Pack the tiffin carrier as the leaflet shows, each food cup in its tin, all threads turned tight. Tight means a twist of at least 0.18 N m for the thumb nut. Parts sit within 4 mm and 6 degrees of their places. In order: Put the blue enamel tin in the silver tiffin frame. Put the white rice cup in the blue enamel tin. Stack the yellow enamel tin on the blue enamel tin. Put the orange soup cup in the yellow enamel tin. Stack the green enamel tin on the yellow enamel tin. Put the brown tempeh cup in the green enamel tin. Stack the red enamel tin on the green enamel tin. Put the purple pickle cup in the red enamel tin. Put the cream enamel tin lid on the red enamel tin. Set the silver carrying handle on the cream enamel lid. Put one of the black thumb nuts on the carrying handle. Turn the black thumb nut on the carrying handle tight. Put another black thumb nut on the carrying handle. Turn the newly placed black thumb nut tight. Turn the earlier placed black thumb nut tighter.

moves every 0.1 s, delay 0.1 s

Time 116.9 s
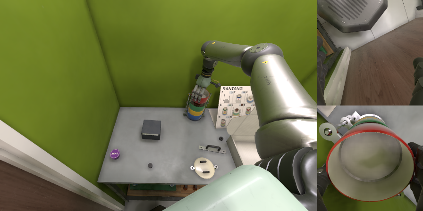C546 R569640412500600500438499421107t500438646i523558647m500562646r477558647e577545341 L445696234509597480447487416126t500576645i523426647m500426647r477426647e461622160 E476546

R500503498
R500509498
R499513498
R499515499
R500512499e495514501
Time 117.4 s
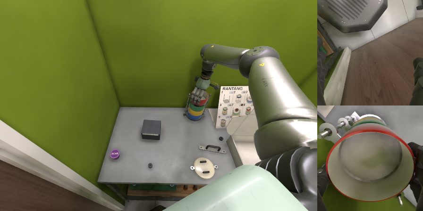C546 R569646412500600500438499421107t500438646i523558647m500562646r477558647e576549341 L445696234509597480447487416126t500576645i523426647m500426647r477426647e461622160 E476546

R500508498
R500504498
hold
hold
Rt500511502i500495501m500486502r500495501
Rt500508502i500500501m500490502r500500501
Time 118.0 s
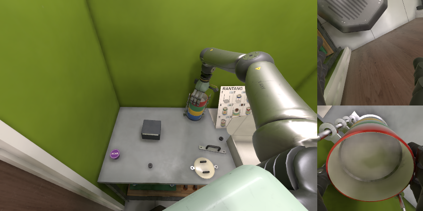C546 R569649412500600500438499421107t500438646i523559647m500562646r477558647e576552341 L445696234509597480447487416126t500576645i523426647m500426647r477426647e461622160 E476546

Rt500502502i500512499m500498502r500512499
Rt500494501i500529493m500506501r500535489
Rt500491500i500539483m500510500r500536486
Rt500487498i500528486r500531484
Rt500491498i500517489
Rt500495499i500508494m500502500r500508494
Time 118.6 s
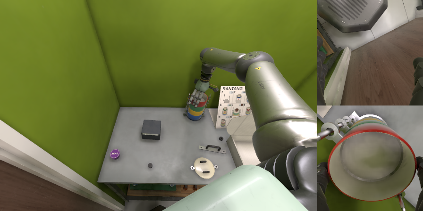C546 R569649412500600500438499421126t500426645i523598633m500573647r477600631e576552341 L445696234509597480447487416126t500576645i523426647m500426647r477426647e461622160 E476546

hold
R499497498
R499491498i500503497
R499482497
R495470495i500504496
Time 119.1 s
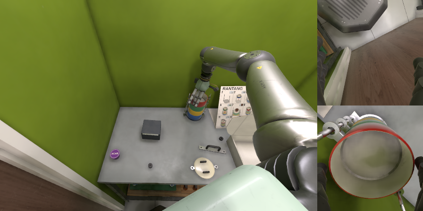C546 R569646412500600500438500421126t500424645i523600631m500574647r477602629e577549341 L445696234509597480447487416126t500576645i523426647m500426647r477426647e461622160 E476546

R488462490500499500500t500502500i500502498m500498500
R475465483499494501500t500505500i500502498m500495500
R465475475499489501500t500508500m500492500
R459484472499487500500t500510500m500490500
R456490471499487500500t500510500m500489500
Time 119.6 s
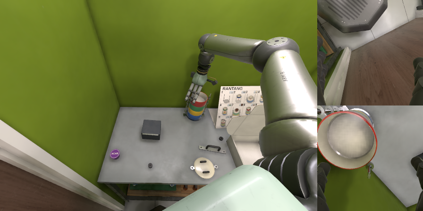C546 R555631403499600499449499414116t500432646i523600632m500566647r477602629e584540338 L445696234509597480447487416126t500576645i523426647m500426647r477426647e461622160 E476546

R456495471498488501500t500509500m500489500e496491500
R456497471498488501500t500507499m500489499e494493501
R456500470499488501500t500506499m500489499e491498503
R455503470499488500500t500506499m500489500
R455507472499487500500t500507499m500494500
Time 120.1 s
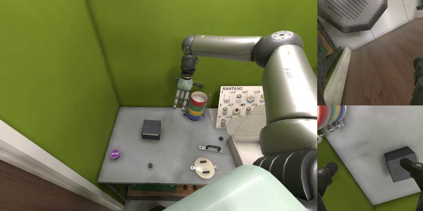C546 R531630387499600497470496405088t500443645i523600632m500549646r477602629e580537339 L445696234509597480447487416126t500576645i523426647m500426647r477426647e461622160 E476546

R456510473500487500500t500508500m500494501
R457513473500488501500t500509500m500496500
R457516473500488501500t500503500m500499500
R458518474500488500500t500501500i500502498m500492499r500499500e472505507
R458519475500488500500t500498500i500503497m500499500r500500499
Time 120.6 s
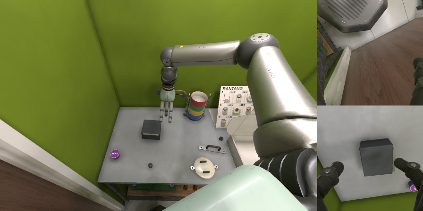C546 R508638373500600496494496400075t500450645i523599632m500543646r477602630e568540342 L445696234509597480447487416126t500576645i523426647m500426647r477426647e461622160 E476546

R458520474500488500500t500502500r500501499
R459519475500488500500t500505500
R459519475500488500500i500503497m500495500r500500501
R459520475500488501500t500501500i500504497m500501500r500500501
R459520475500488501500m500501500
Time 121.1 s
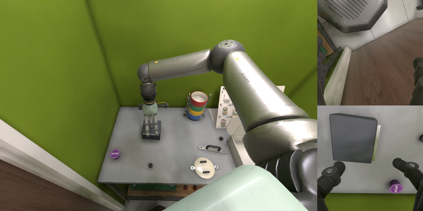C546 R485650360501600496516496401069t500454645i523599632m500540647r477603629e549546344 L445696234509597480447488416126t500576645i523426647m500426647r477426647e461622160 E476546

R458519474500488500500t500502500m500503500e458510497
R458519475500488500500e455509494
R458519475500488500500
R459520474500488500500
R460520475501488500500
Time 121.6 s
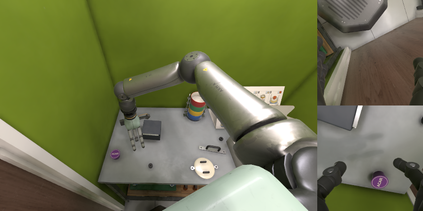C546 R462662346502600496538495408070t500455645i523603629m500542647r477602629e525553340 L445697234509597480447488416126t500576645i523426647m500426647r477426647e461622160 E476546

R459520475501488501500
R459519475500488501500
R462518476500488500500
R465516479500490500500
R474512484500493501500
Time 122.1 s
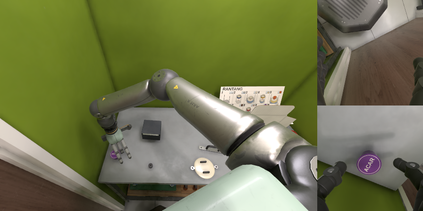C546 R441672334503600496557495418070t500455645i523603629m500542647r477602629e503562328 L445697234510597480447488416126t500576645i523426647m500426647r477426647e462622160 E476546

R484508489501495501500
R494503495
hold
R502499500500500500500
R501499500
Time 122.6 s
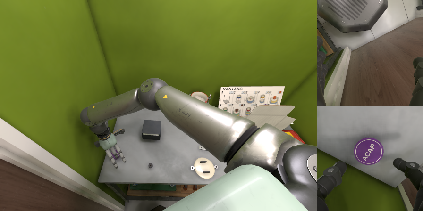C546 R436675331502600497561496421070t500455645i523603629m500542647r477602629e498564324 L445697234510597480447488416126t500576645i523426647m500426647r477426647e462622160 E476546

hold
R501500499t500502500m500499500
R501505500t500503500i500499501m500495500r500499501
R501512500t500501500i500500499m500499500r500501500
R501518500t500501500i500500499
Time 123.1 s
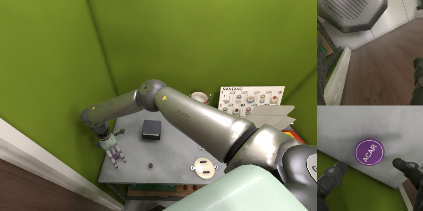C546 R436677331503600497561496421066t500457645i523602630m500540647r477603629e497566323 L445697234510597480447488416126t500576645i523426647m500426647r477426647e462622160 E476546

R501522500i500501499
R501519500500500501500
R501513499e500515496
R502505500
R502501499
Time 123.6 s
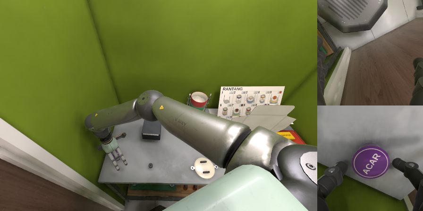C546 R436686331502600496561496421067t500457645i523603629m500541647r477602630e497573321 L445696234510597480447488416126t500576645i523426647m500426647r477426647e462622160 E476546

hold
Rt500502500m500498500r500501499
Rt500505500m500495500
Rt500508500
Rt500505500m500495500
Rt500505500m500495500
Rt500505500m500495500
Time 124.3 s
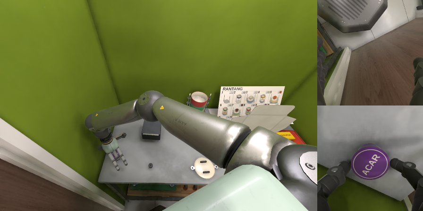C546 R436686331502600496561496421055t500463645i523603629m500536647r477601631e496573321 L445696234510597480447488416126t500576645i523426647m500426647r477426647e462622160 E476546

Rt500503500i500499501
Rt500505499i500494505m500492499r500498501
Rr500495504
Rt500506499i500494505m500490498r500494505
Rt500506499i500494505r500496503
Ri500494505
Ri500493505r500498501
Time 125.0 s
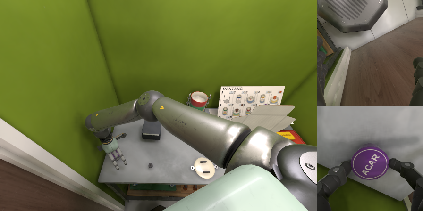C546 R436686331502600496561496421053t500464645i523595635m500534646r477593637e496573321 L445696234510597480447488416126t500576645i523426647m500426647r477426647e462622160 E476546

Ri500494504r500498502
Rr500496502
R502499500i500496502r500496503
R503500501
Ri500496502r500497502
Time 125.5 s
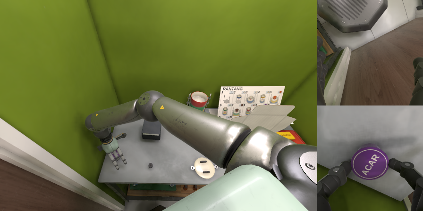C546 R436686331502600497561496421053t500464645i523587641m500534646r477589640e497573321 L445696234510597480447488416126t500576645i523426647m500426647r477426647e462622160 E476546

Rt500506499i500496502r500501499
hold
Ri500497501r500501499
R502497499r500498501
R502489499
R504479502r500497502
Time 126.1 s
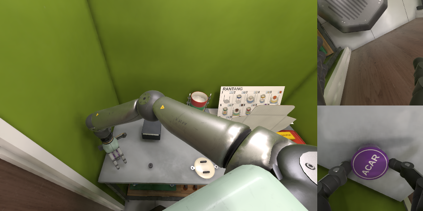C546 R437685331502600496561496421053t500464645i523582643m500534646r477588640e498572322 L445696234510597480447488416126t500576645i523426647m500426647r477426647e462622160 E476546

R511468507
R523464512
R535470519
R542478524499501500500
R545481526
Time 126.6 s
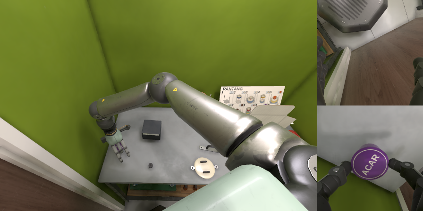C546 R448670338502600497561496421053t500464645i523582643m500534646r477585642e513560335 L445696234510597480447488416126t500576645i523426647m500426647r477426647e462622160 E476546

R544481525
R544480525
R544481525500501499500
R545481525e538482510
R544481525e537482507
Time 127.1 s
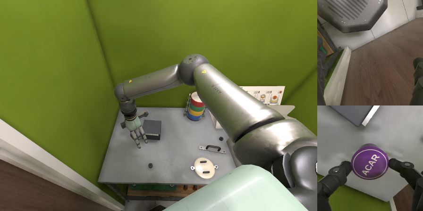C546 R471660353502600497560496420053t500464645i523582643m500534646r477585642e536551343 L445696234510597480447488416126t500576645i523426647m500426647r477426647e462622160 E476546

R544481526500501500500e539484505
R545481526e538486503
R544481525e536487501
R543481525e533488499
R544482525500501499500e530488497
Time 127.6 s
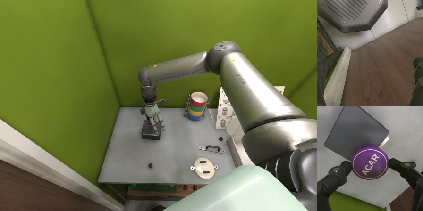C546 R495651367502600496559496419053t500464645i523582643m500534646r477585642e556544344 L445697234509597480447488416126t500576645i523426647m500426647r477426647e461622160 E476546

R543481525e528489496
R543480525500501500500e527489495
R544480525e526489494
R544481525e522491494
R543481525e519492494
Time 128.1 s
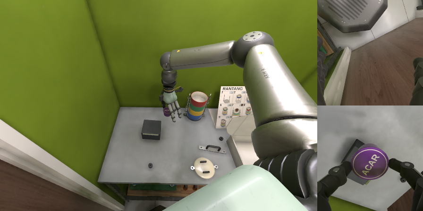C546 R519640382502600496558496419053t500464645i523582643m500534646r477585642e572537341 L445696234509597480447488416126t500576645i523426647m500426647r477426647e461622160 E476546

R543480525501501499500e515492495
R543481525e513493495
R543481525500501500500e509494496
R543480525500501500500e505494497
R543480525
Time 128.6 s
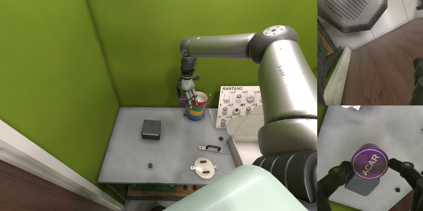C546 R543630396502600496557496418053t500464645i523582643m500534646r477585642e579533338 L445696234509597480447487416126t500576645i523426647m500426647r477426647e461622160 E476546

R542481525
R543482525500501499500
R540490523
R532508519
R522522513
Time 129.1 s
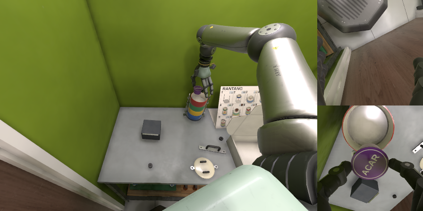C546 R565623410502600496556496417053t500464645i523582643m500534646r477585642e573536341 L445696234509597480447488416126t500576645i523426647m500426647r477426647e461622160 E476546

R511524505
R503516500
R499506498
R499500498
R499498498501501500500
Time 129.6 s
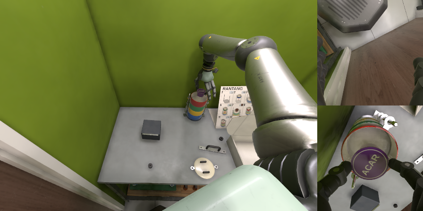C546 R570633412502600496556495417053t500464645i523582643m500534646r477585642e571541342 L445696234509597480447487416126t500576645i523426647m500426647r477426647e461622159 E476546

hold
hold
R498504497
R496509497
R497516497
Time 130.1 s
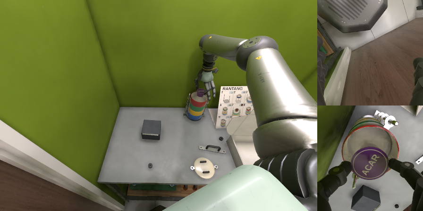C546 R569634412502600497555496417053t500464645i523582643m500534646r477585642e572542342 L445696234509597480447487416126t500576645i523426647m500426647r477426647e461622160 E476546

R499521498
R500522498
R500518498e496519502
R499512498e496517502
R500508498t500505499m500494499
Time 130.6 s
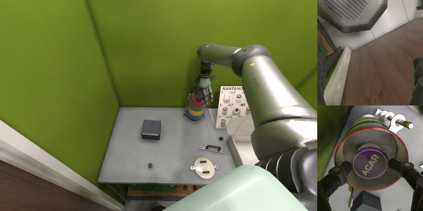C546 R569645412502600497555496417053t500464645i523582643m500534646r477585642e571550342 L445696234509597480447487416126t500576645i523426647m500426647r477426647e461622160 E476546

R499503498t500502500m500498500
R499500498t500499500m500501500
hold
Rt500498500m500501500
Rt500498500m500501500
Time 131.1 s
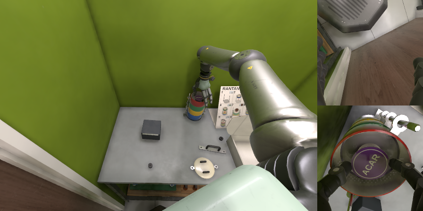C546 R569646412502600497555496417055t500463645i523582643m500536647r477585642e570551343 L445696234509597480447487416126t500576645i523426647m500426647r477426647e461622160 E476546

Rt500497500m500502500
Rt500497500
Rt500496500
Rm500503500
Rt500496500
hold
Rt500496500
Rt500495500m500504499
hold
R499499499m500505500
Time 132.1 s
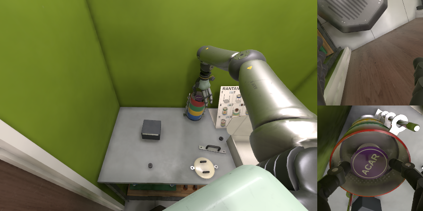C546 R569646412502600496555496417056t500462645i523582643m500535646r477585642e570551343 L445696234509597480447487416126t500576645i523426647m500426647r477426647e461622160 E476546

R499493499t500495500
R499486496t500494500m500506500
R496482486t500491500i500505498m500507500r500504497
R492482473500502501500t500492500i500513493m500506500r500510493
R489487460501503501500i500515490m500506500r500511492
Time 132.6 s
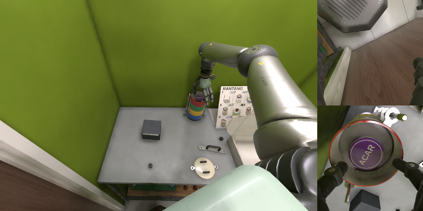C546 R567640407502600497554496416071t500454645i523587640m500543646r477588640e581544339 L445696234509597479447487416126t500576645i523426647m500426647r477426647e461622159 E476546

R487494453501504500500i500513491r500512491
R485498450500504500500i500509493r500509493
R484499450500504501500i500506495r500507495
R484500450500504501500
R484499450500504501500
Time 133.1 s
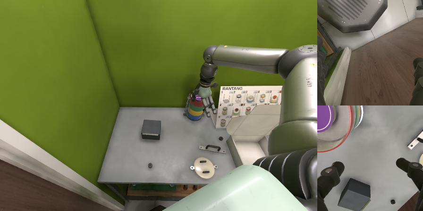C546 R560639382501600499548498412077t500451645i523601630m500547646r477602630e602543328 L445696234509597480447487416126t500576645i523426647m500426647r477426647e461622160 E476546

R484499450500504501500i500501499
R485499450500504500500
R486499453500503500500
R488499459500503501500e509500491
R491499469500503501500
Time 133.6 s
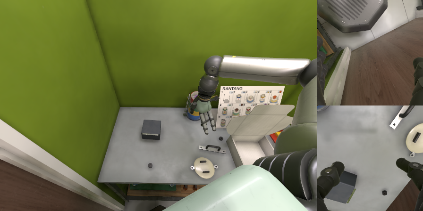C546 R552639357500600500541500409078t500451645i523602629m500547646r477602629e611545321 L445696234509597480447487416126t500576645i523426647m500426647r477426647e461622160 E476546

R494499479
R497500489
hold
R499499499
hold
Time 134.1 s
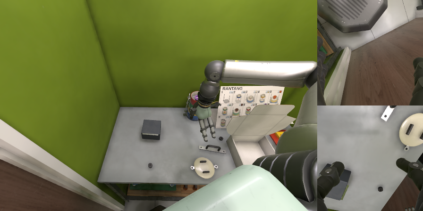C546 R551639352500600500540500408078t500451645i523602629m500547646r477602629e613545320 L445696234509597480447487416126t500576645i523426647m500426647r477426647e461622160 E476546

hold
hold
R498499498
R498499497
R498499498
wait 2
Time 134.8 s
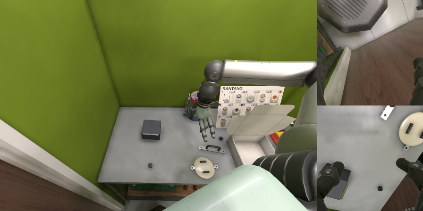C546 R550639352500600500540500408078t500451645i523602629m500547646r477602629e612545321 L445696234509597480447487416126t500576645i523426647m500426647r477426647e461622160 E476546

hold
B498500496
B491498483
B482497465
B475496450
B471496444
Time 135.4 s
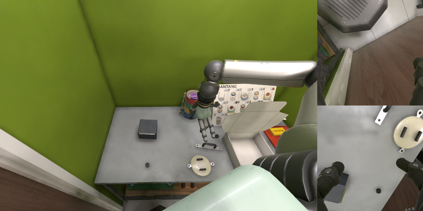C546 R551639351500600499540499408078t500451645i523602629m500547646r477602629e617545315 L446696233510597479447487416126t500576645i523426647m500426647r477426647e462622158 E476546

B471496445
B477497455
B487498473
hold
hold
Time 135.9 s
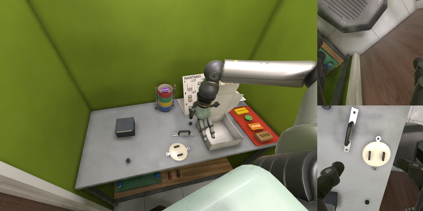C546 R550638352499600500540501408078t500451645i523602629m500547646r477602629e611545323 L444696235509598480447488416126t500576645i523426647m500426647r477426647e460622162 E476546

hold
hold
hold
hold
hold
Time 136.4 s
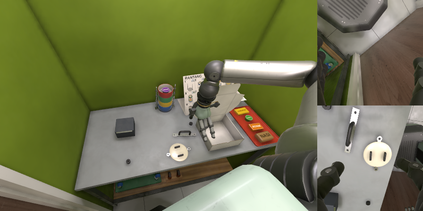C546 R551639351500600500540500408078t500451645i523602629m500547646r477602629e612545320 L445696234509597480447487416126t500576645i523426647m500426647r477426647e461622160 E476546

hold
hold
R499499499
R499501498
R497505495500501500500
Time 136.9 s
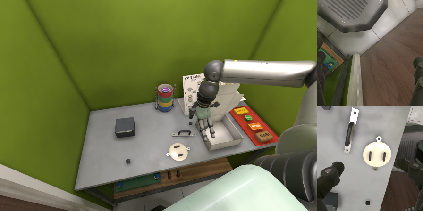C546 R550639352500600500540500408078t500451645i523602629m500547646r477602629e612545320 L445696234509597480447487416126t500576645i523426647m500426647r477426647e461622160 E476546

R492513493500502500500
R487522490500502500500
R483530487500503500500
R481535485501504500500
R480538484501504500500
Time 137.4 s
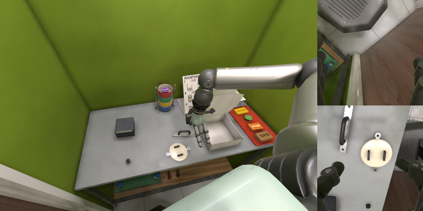C546 R544650347500600499536500407078t500451645i523602629m500547646r477602629e606549326 L445696234509597480447487416126t500576645i523426647m500426647r477426647e461622160 E476546

R479539484500504500500e475513518
R479538485500504500500
R481535485500504500500
R484529487500504501500
R489519491
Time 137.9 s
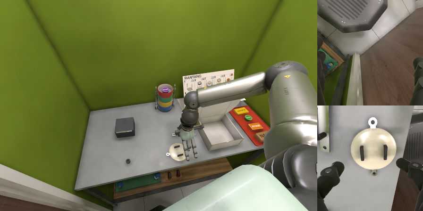C546 R534671339500600499529499404078t500451645i523602629m500547646r477602629e593558334 L445696234509597480447487416126t500576645i523426647m500426647r477426647e461622160 E476546

R494511494501501500500
R497504497
hold
R500499499
hold
hold
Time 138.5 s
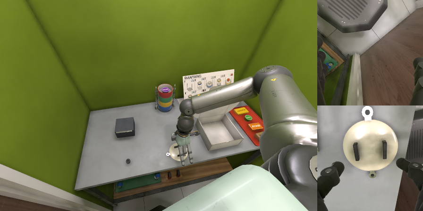C546 R531676337500600500527500404078t500451645i523602629m500547646r477602629e591560335 L445696234509597480447487416126t500576645i523426647m500426647r477426647e461622160 E476546

R500505499t500501500m500498500
R500513499m500497500
R500521499t500505500i500498502m500492500r500498501
R500524499t500502500i500501500m500499500r500500499
R500520499500500501500t500503500i500499501m500495500r500499500
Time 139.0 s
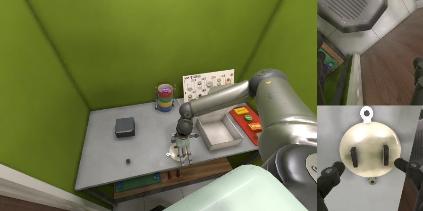C546 R531684337500600500527500404070t500454645i523602630m500542646r477601631e589565336 L445696234509597480447487416126t500576645i523426647m500426647r477426647e461622160 E476546

R500513499t500500501i500501499m500503500r500502499
R500506498500500500500t500500501r500501500
Rt500499500i500503497r500501500
hold
Rt500501499i500502498m500498500
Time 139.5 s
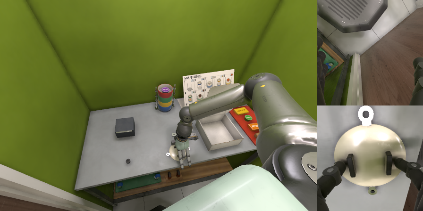C546 R532688337500600500527500404073t500454645i523601631m500544646r477602630e588567336 L445696234509597480447488416126t500576645i523426647m500426647r477426647e461622160 E476546

Rt500504500m500494501
Rt500508500m500490501
Rt500510500m500495500
Rt500505500m500495500
Rt500501500
Rt500504499i500501499m500489498r500499501
